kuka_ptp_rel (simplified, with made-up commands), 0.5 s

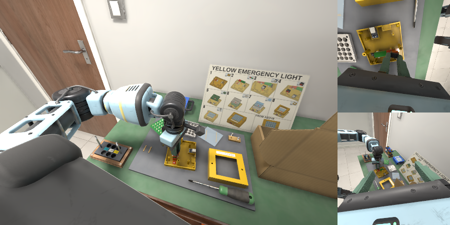R joints 80 57 -14 126 -71 72 -20, 376 -185 1349, 41 84 -35, 88 -25 41, 110. L joints 90 42 -82 117 -99 89 -22, 403 148 968, -1 -8 -100, -99 11 0, 19. Torso joints 485. Base. Camera 130 39 1416, 67 35 -66, 46 -89 0

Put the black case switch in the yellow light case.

R: PTP_REL {A1 0.13, A2 -0.06, A3 -0.10, A4 0.05, A5 -0.08, A6 0.00, A7 0.13}
L: PTP_REL {A1 -1.09, A2 -12.12, A3 -1.39, A4 -9.80, A5 -4.88, A6 1.23, A7 22.12}
L: GRIP(17.4)
